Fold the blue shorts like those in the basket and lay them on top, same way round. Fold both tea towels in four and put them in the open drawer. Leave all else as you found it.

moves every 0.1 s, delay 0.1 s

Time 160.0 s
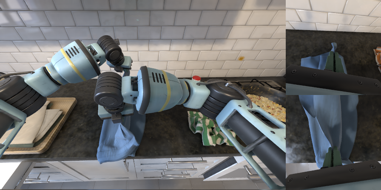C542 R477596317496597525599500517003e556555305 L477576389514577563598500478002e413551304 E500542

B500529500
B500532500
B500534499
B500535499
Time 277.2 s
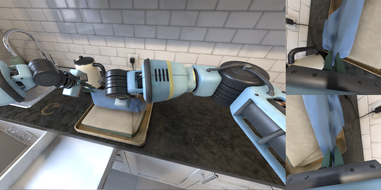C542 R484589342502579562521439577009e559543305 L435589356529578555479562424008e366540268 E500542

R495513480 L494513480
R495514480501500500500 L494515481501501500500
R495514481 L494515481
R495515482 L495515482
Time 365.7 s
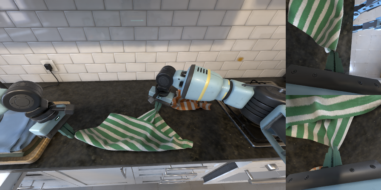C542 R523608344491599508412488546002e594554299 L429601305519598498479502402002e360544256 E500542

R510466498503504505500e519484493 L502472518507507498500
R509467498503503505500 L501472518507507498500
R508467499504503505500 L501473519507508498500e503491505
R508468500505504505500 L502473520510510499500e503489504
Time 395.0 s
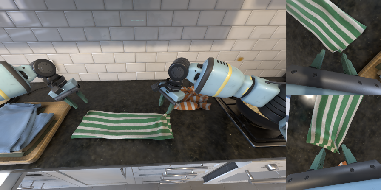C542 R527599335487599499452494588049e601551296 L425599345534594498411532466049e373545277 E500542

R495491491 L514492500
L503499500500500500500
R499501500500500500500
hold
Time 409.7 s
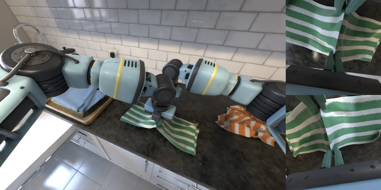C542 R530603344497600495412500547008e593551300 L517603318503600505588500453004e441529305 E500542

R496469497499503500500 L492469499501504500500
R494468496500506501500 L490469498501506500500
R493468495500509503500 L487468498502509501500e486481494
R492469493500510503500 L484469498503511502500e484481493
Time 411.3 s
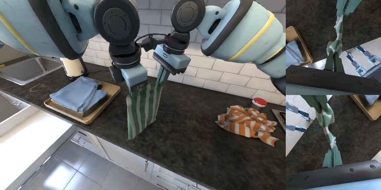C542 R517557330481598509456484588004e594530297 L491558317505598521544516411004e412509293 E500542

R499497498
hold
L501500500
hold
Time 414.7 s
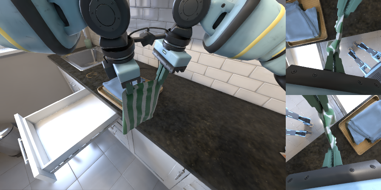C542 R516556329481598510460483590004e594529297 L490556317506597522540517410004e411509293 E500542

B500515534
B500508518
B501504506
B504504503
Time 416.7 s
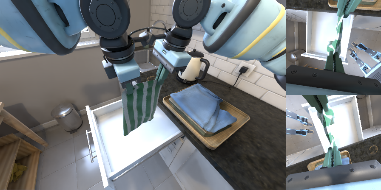C542 R516556329481598510460483590004e594529297 L490556317506598521540517410004e411509293 E500542

B513518513
B509513510
B506508506
hold
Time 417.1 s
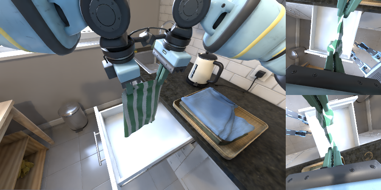C542 R516556329481598510460483590004e594529297 L490556317506598521540517410004e411509293 E500542

hold
hold
hold
hold
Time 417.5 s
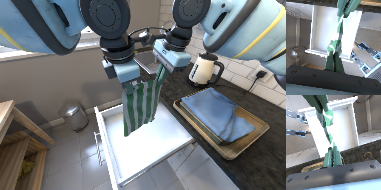C542 R516556329480598510460483590004e593529297 L490556317505597522540518410004e411509293 E500542

hold
hold
hold
hold
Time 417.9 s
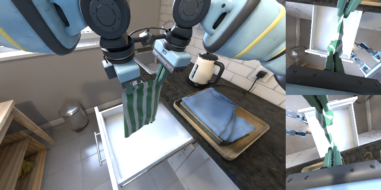C542 R516556329480598510460483590004e594529297 L490556317506597522540518410004e411509293 E500542

hold
hold
hold
hold
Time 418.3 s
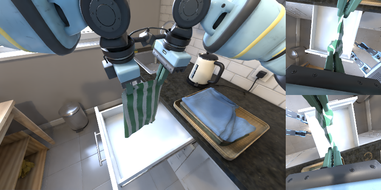C542 R516556329481598510460483590004e594529297 L490556317506597522540518410004e411509293 E500542

hold
hold
hold
hold
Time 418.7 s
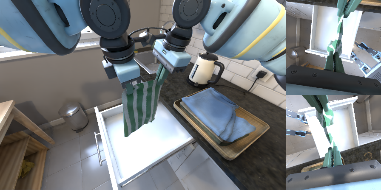C542 R516556329480598510460483590004e594529297 L490556317506597522540518410004e411509293 E500542

hold
hold
hold
hold
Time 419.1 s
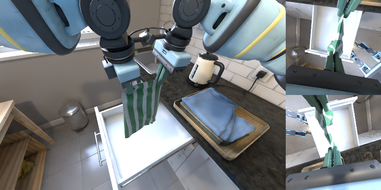C542 R516556329480598510460483590004e594529297 L490556317506597522540518410004e411509293 E500542

R487508513502499502500 L487508512502499502500
R474517525504499503500 L474517524503498504500
R468522530504499503500 L469521530503498504500
R469521530505499504500 L470520529504498505500
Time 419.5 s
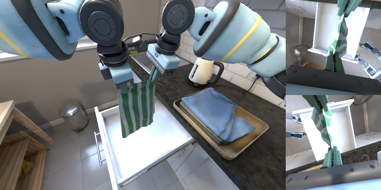C542 R507561337477596514459478589004e587533300 L481562325501597525541522411004e406513293 E500542

R472520527505499504500 L472520526505498505500
R474520526505499504500 L474520525505499505500e488508498
R474521525505499504500e480510505 L475520525504499505500
R474522525505499504500 L475520525504498505500
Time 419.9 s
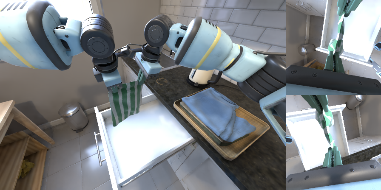C542 R496571349472594519459470586004e577538304 L469571337493595531541531414004e401517293 E500542

R476519524505499504500 L477520524504498505500
R478523523505499504500 L478523522504498505500
R478522523504499504500 L479521522504498504500
R478522522503499503500 L479521522503498504500
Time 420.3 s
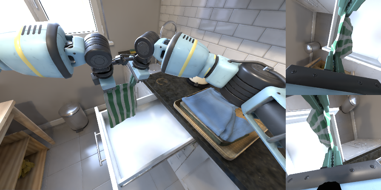C542 R486580360466591525459462583004e568544305 L460580347486592536541538417004e399522294 E500542

R477523523503499503500 L478523523502499504500
R478523523504500503500 L478523523502499504500
R480523521504500503500 L480523521502498505500
R483522518503500503500 L483523518502498505500
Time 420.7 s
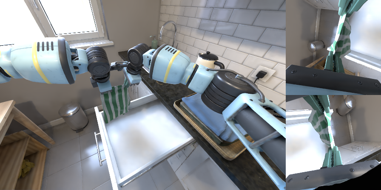C542 R477590369463588528460457581004e556550305 L450590357479590538540543419004e399528295 E500542

R488522513503500502500 L488522513502499504500
R492522508503500502500 L492522508502499504500e505507504
R496521503502500502500 L497521503
R500520499 L501520498
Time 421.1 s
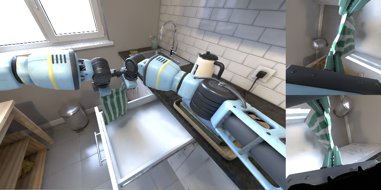C542 R473600374460586531461453580004e551556304 L447600361473588539539547421004e400532297 E500542

R503520495 L503520495
R504519493e511508501 L504520493
R506520489e515508502 L506521489499500500500
R508522485499500499500 L507522485
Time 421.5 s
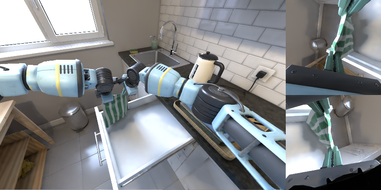C542 R474609371460586531462453579004e555560304 L448609358473588539539547420004e401536298 E500542

R510524480498500499500 L510523480499500499500
R511523478 L511523477499500499500e503508502
R512524476498499500500 L512524476498500499500e505508503
R512523475 L513523476
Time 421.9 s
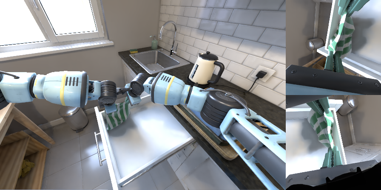C542 R479619362460587529461455580004e565565304 L453619349474589537539545420004e402541299 E500542

R512524476499500499500 L512523476
R512522477 L511522477499500499500
R511521477499500500500 L511522477
R512521477 L511521477
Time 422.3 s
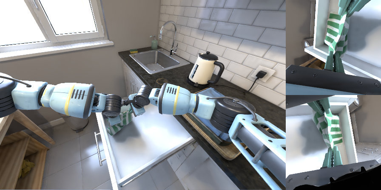C542 R484629351461588529461456581004e573571301 L458629339475590536539543419004e405546301 E500542

R512521477499500500500 L511521477499499500500
R512520477499500499500e515508495 L512520477e511512505
R512521477e514508495 L512520477e512511505
R511518478499500500500e514509494 L511518477
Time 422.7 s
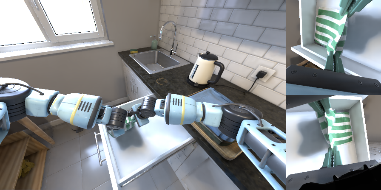C542 R489638341462588528460457581004e580575299 L463638328475590535540543419004e409552302 E500542

R506511486 L507511486
R502503496
hold
hold
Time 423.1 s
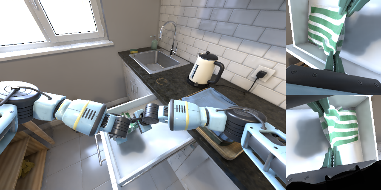C542 R490641337462588527461458582004e583577298 L465641325475590535540543419004e411554303 E500542

R500500500
L500500500
R502501495 L502501495
R507502487 L506502487
R510503482 L510502482
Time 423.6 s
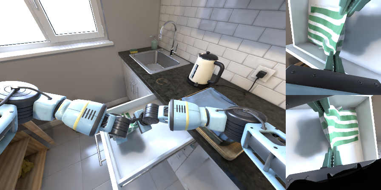C542 R491641336462588527460458582004e584577297 L465641323475590535540543419004e412555303 E500542

R511503481 L511503481
R510505481 L510505482
R509506483 L509506483
R509507484 L508506483499501500500
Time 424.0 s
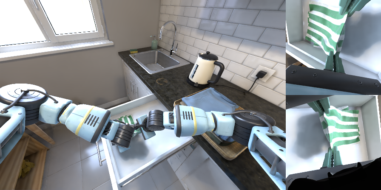C542 R495643328462588527461458582004e590579294 L469643315475590535540543419004e416558304 E500542

R509507484 L508507484
R508508485 L508508485
R508509485500500499500 L508509485500499499500e511508501
R508511485 L508511485
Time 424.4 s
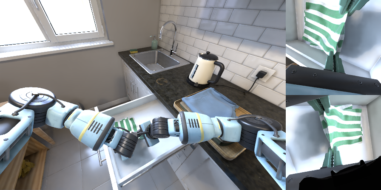C542 R499646321462588527460458582004e594582291 L473646308475590535539542418004e420562304 E500542

R507512486 L507512486499500500500
R506513488499500500500 L507513488
R506513489 L506513490499500499500
R505512491499500500500 L505512490
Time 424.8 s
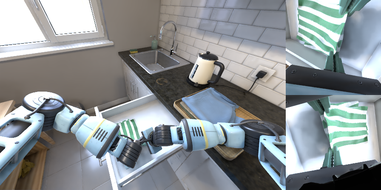C542 R502652315462589527460459582004e596585288 L476651303476591534540541418004e424567304 E500542

R504511492499500499500 L503511492
R503510494499500499500 L503510494499500500500
R502510495 L502510496
R502507497499500500500 L502507497499500499500
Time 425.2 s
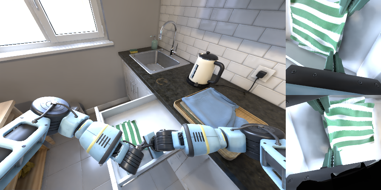C542 R504656312463589525460460582004e597588287 L478656299476592532540540417004e426571303 E500542

R501503499
hold
L500500500
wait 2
R501501499501500500506 L500500500500500500510
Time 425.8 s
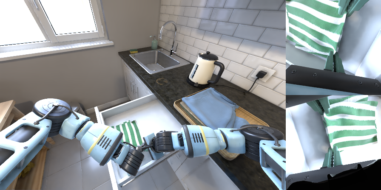C542 R504657311464590524460461583004e597588287 L478658299477592532540539417004e426572303 E500542

R501501499501500500516 L500500500500500500516
R501500499500500501500
R501500498500500501510 L500499499500500501510
R502499498 L501498498
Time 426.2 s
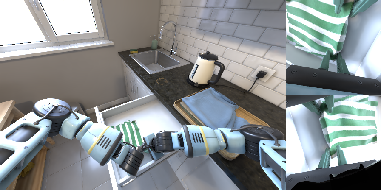C542 R504657311463590524459461583027e597587287 L478658299477592532540539417027e426572303 E500542

R502498497e503497500 L502497498
R504492494e506495500 L502492496
R505486491500500501503e508493500 L503486493501500500503
R505479491 L504479492
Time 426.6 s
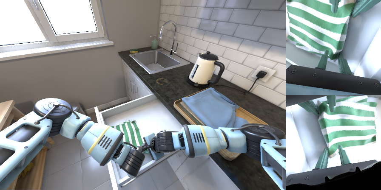C542 R505655310463590524459461583033e599586287 L479655297476592532540539417032e427570303 E500542

R504472494 L504473493500500500500e502484504
R503469496499501498500 L503469496499500499500e497480504
R502467498498501497500 L502468497498500497500e492480503
R501465497497500497500 L501465498497500496500e488478503
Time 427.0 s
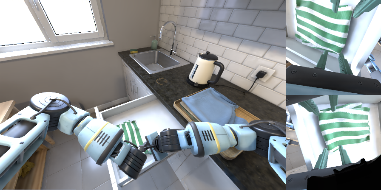C542 R506643308464590524460462583033e601579289 L480643295478592532540538417032e425563305 E500542

R501463498497500497500 L501462499497501496500
R502462499497500497500 L502462499497501497500
R502464500497501497503 L501464499498501497503
R503467500497504497500 L500468500498504497500
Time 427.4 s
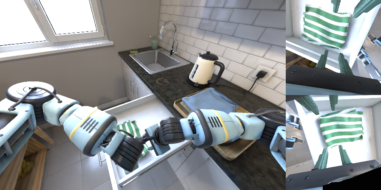C542 R507627306468593520458467585033e601569293 L481626294484595528541532415032e420553305 E500542

R505469501497506498504 L497470502498507497505
R508470502497507499500 L494471503498508496500
R511471502497508499506 L490471505498508496500
R514471503497508499500 L486471507498508497500
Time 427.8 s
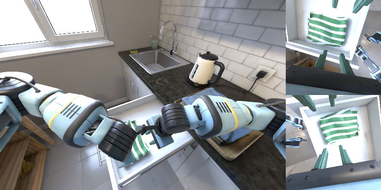C542 R510613307472594519466472590039e602562294 L479613295492596526534528410037e410544302 E500542

R517472503497508499500 L483472508497509497504e465479483
R520473504497508499500 L480472510497509496500
R522473505497508499504 L476473511498508496500
R525475505497507499500 L472475512498508497500
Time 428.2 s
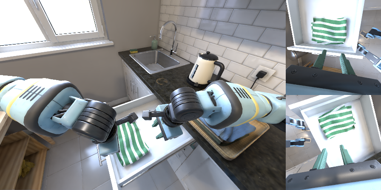C542 R518601308475595518477476594043e608555291 L471600299500597523523522405041e392537294 E500542

R528474506497507499500 L470475514498508497504
R531475506497508498500e520482486 L468475516498508496500
R532477506497508498504e521483484 L464476517498508496500
R534478507498508499500 L462478518498509497500
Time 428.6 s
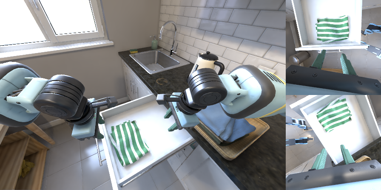C542 R530590310479596516488481597047e617548285 L457589305509598519513518403045e375536278 E500542

R536479508498508499500 L460479519498509497504
R539480508497507499500 L458480520498508497500
R537482507497507499500 L458482519498508497500
R523489504498505499500 L474489512
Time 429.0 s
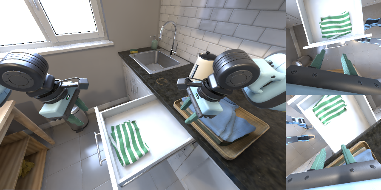C542 R547580313482597515499485599047e627545275 L439580314516598515501514401049e365538265 E500542

R507496502499502499503 L491497504
hold
hold
hold
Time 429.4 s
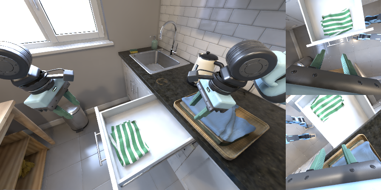C542 R550579314483598514502486599050e627544275 L435578315517598513499514401049e364538264 E500542

hold
hold
hold
L501500501
hold
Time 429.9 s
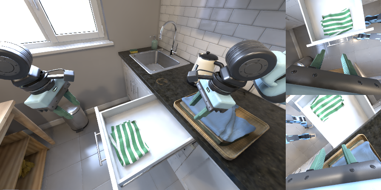C542 R550579314483598514502486599050e627544275 L435579315517598513499514401049e364538264 E500542

hold
hold
B499498498
B496494491
B491489480
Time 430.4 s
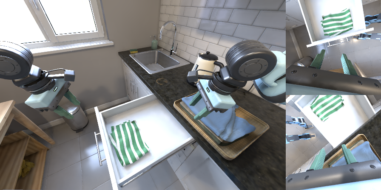C542 R550579314483598514502486599050e628544274 L435579316517598513499514401049e365538264 E500542

B486483469
R503500498 B482477461
B479473454
B476470447
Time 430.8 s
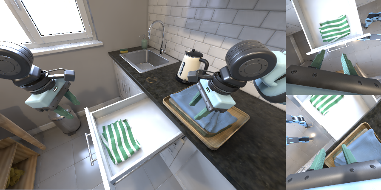C542 R550579314483598514502486599050e630544271 L435579316517598513499514401049e367538265 E500542

B474468443
B473467441
B473466441
B473467442
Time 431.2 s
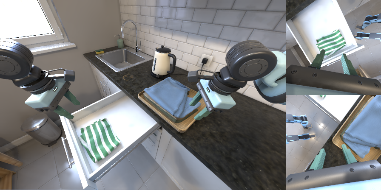C542 R550579314483598514502486599050e630544270 L435578316517598513499514401049e367538266 E500542

B475469446
B478473451
B481477458
L498501501 B485481466
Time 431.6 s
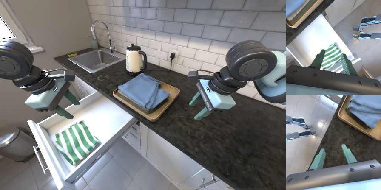C542 R550579314483597514502486599050e629544272 L435578316517598513499514401049e366538265 E500542

B489486476
B494492486
hold
B500497497
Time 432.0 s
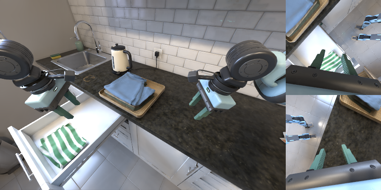C542 R550579314483597514502486599050e626544275 L435578316517598514499514401049e363538264 E500542

B500494494
B500490489
B499486485
B499482482
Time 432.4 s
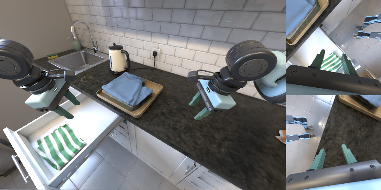C542 R550579314483598514502486599050e629544274 L435579316517598513499514401049e366538265 E500542

B499479479
B499476475
B498473472
B498470469
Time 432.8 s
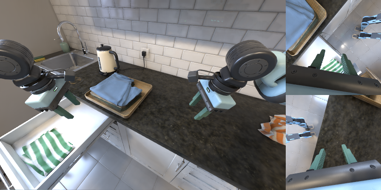C542 R550579314483598514502486599050e630544273 L435579316517598513499514401049e367538265 E500542

B498469467
B498467465
B498465463
B498463461
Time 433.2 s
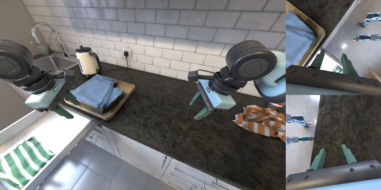C542 R550579314483598514502486599050e630544273 L435579316517598513499514401049e367538266 E500542

B498462460
B497461460
B497462460
B497462460
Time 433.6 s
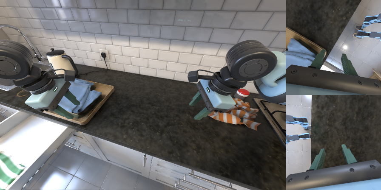C542 R550579314483598514502486599050e630544272 L435579316517598513499514401049e367538266 E500542

B498462460
B498463461
B498464462
B497465463
